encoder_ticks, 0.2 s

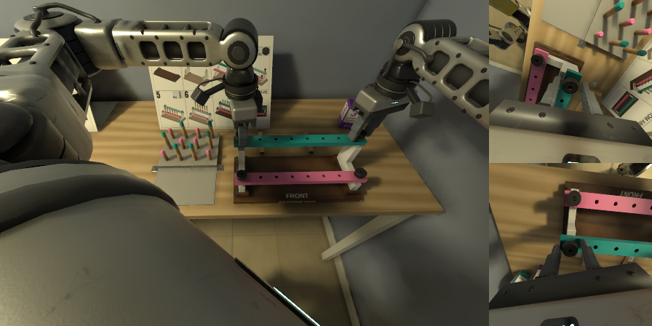R joints 86 -6 -83 39 -99 92 168, 562 16 157, 0 0 -100, -84 55 0, 38. L joints 83 65 -85 121 87 -90 -167, 371 260 156, 0 0 -100, 68 73 0, 38. Torso joints 466. Base. Head 37 53. Camera 100 45 491, 48 37 -79, 60 -80 0
3025,1980,1107,2492,925,3092,3959,38,2995,2793,1080,3425,3036,1019,145,38,466,0,0,2048,2469,2647

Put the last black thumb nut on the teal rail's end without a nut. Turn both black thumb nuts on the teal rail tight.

3027,1979,1099,2490,933,3089,3720,38,2984,2793,1091,3424,3034,1015,382,38,466,0,0,2048,2468,2647
